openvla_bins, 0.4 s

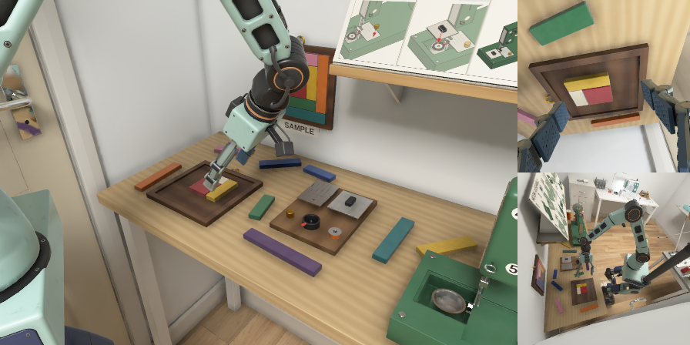R -65 -6 777, -38 57 73, -55 50 -67, 98. Base. Camera 1248, -3 -86 -51

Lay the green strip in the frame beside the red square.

148 130 124 101 141 84 181 128 128 128
